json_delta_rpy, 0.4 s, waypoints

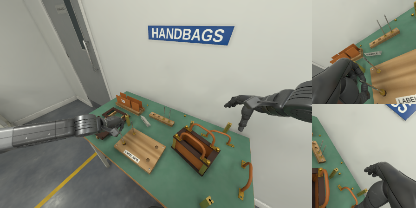R 422 -306 1104, 17 0 -98, 98 0 17, 96, tips 15 -12 123, 21 106 124, 4 106 125, -13 107 122, -28 104 102. L 447 219 936, 10 -3 -100, -96 27 -10, 0, tips 18 -36 106, 19 -53 108, 7 -45 63, -10 -42 56, -22 -42 51. Base. Camera 95 4 1409, 79 4 -61, 4 -100 0

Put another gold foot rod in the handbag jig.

{"right": {"position": {"x": 0.3, "y": -0.3, "z": -0.4}, "rotation": {"roll": 0.1, "pitch": 0.4, "yaw": 0.0}}, "left": {"position": {"x": -0.1, "y": 0.2, "z": -4.2}, "rotation": {"roll": -0.1, "pitch": 0.0, "yaw": 0.6}, "thumb": {"thumb_x": 0.8, "thumb_y": -4.5, "thumb_z": -2.0}, "index": {"index_x": 0.1, "index_y": 3.9, "index_z": -2.3}, "middle": {"middle_x": 0.0, "middle_y": 0.0, "middle_z": -0.1}, "ring": {"ring_x": -0.1, "ring_y": -0.1, "ring_z": -0.3}, "little": {"little_x": 0.8, "little_y": 0.8, "little_z": 0.8}}, "base": {"forward": 0.1, "left": 0.0, "turn_left": 0.0}}
